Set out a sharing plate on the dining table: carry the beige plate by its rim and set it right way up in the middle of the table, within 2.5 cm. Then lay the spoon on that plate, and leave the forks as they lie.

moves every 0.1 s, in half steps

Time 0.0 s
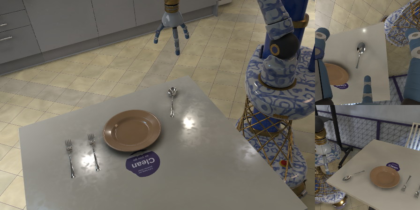C541 R502672553501600500594499466142t500418647i571541647m429541647e581600567

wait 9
R499500498
R497504486498496507500t500506500i495497500m505497500
R494510472498490516500t500512500i490494500m510494500
R492514458498484522500t500511500i490494500m510494500
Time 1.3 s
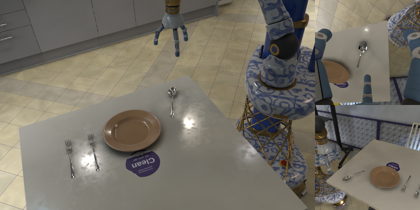C541 R501673550495600499595504470135t500424647i565538647m435538647e583599566

R489518449497480527500t500509499i491495499m509495499
R488520442496480529500t500506500i491495500m509495500
R488520442496480529500t500505500i490495500m510495500
R488520442494478530500t500506500i490494500m510494500
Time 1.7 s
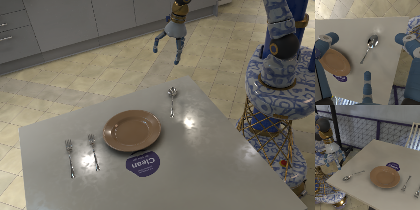C541 R498677538475597495596524484110t500435647i554531647m446531647e589596563

R491520443494478530500t500507500i490494500m510494500
R491520443494480530500t500508500i492495500m508495500
R489522444494480530500t500508500i496498500m504498500
R490524446494478530500t500508500i497498500m503498500
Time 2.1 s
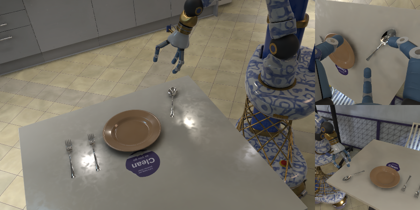C541 R495682526456589486590544497089t500444647i544525647m456525647e592594562

R492524445495478532500t500499500i499499500m501499500
R492524445495480532500t500504500i488493499m512493499
R492528445496480529500t500501500i499500500m501500500
R492532447496478529500t500504500
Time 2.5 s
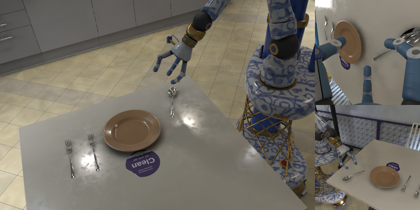C541 R493687513440576476577563509076t500448647i537521647m463521647e591592554

R492530447494478530500t500503500m495503500e471490421
R491528450494478530500e461500438
R489530455495480532500e448512460
R490534457495480532500e435524476
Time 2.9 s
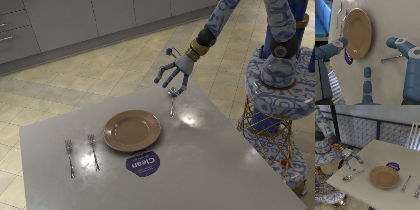C541 R491694502430561462559579518081t500451647i542524647m458524647e583592541

R490538459497480531500e425532473
R489542461496482529500e418538450
R490544463496482527500e421544428
R492538469498488518500e440540433
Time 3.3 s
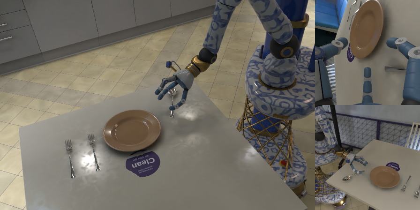C541 R488703493425544450537590523082t500451647i542524647m458524647e566600531

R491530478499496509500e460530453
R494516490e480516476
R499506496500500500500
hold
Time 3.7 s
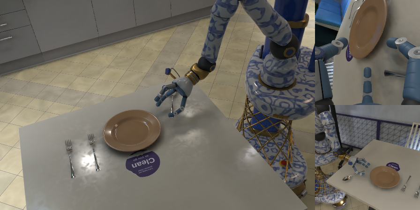C541 R487707490425541448533591523082t500451647i542524647m458524647e561604524

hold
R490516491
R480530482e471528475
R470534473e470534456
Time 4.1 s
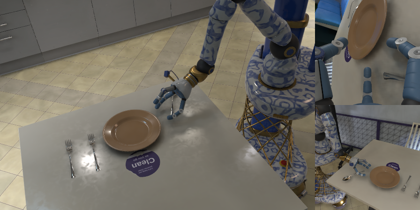C541 R485710488425541448533591523082t500451647i542524647m458524647e557607522

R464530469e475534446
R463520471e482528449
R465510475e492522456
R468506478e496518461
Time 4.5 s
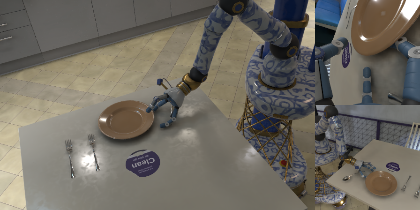C541 R477714482425541448533591523080t500451647i542522647m458522646e554613512

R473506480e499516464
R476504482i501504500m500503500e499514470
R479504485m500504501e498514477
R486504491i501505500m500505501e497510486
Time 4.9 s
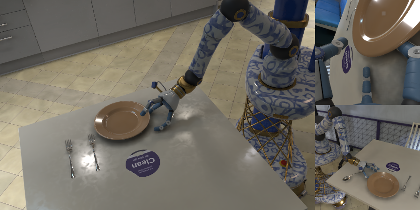C541 R472715478425541448533591524079t500451647i542521646m458521646e554615505

Ri501506501m499506501
hold
Ri502506500m499507500
R501504502i502507500
R508500514500506500500m499507500e508498488
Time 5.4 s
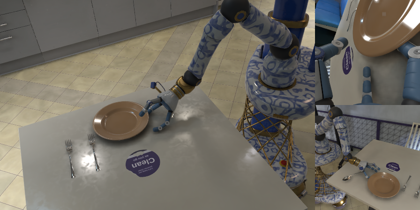C541 R472714478425541448533591523080t500451647i541523646m458523647e554615505

R519494531499516498500i502507500m499507500e520492475
R525490553499524498500i502507500m499507500e528486468
R521490565500530500500e529490465
R499500554500528500500m500501500e516506464
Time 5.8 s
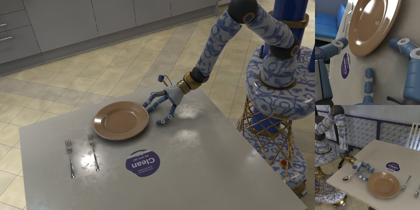C541 R475712489417541462537591517086t500451647i543529646m457529647e559613498

R476508533500522500500i500497500m500496500e500518472
R461512509500512500500i499496500
R458510493500506500500i500497500m501496500
R463508488
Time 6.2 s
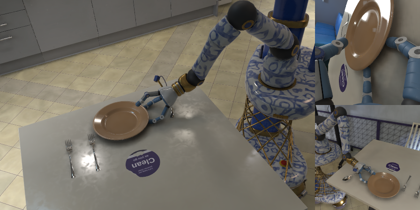C541 R467714491414541469538591514081t500451647i542522646m457523647e558617494

R468506489
R472504489i500503501
R475504490m501503500
R485504495i500505501
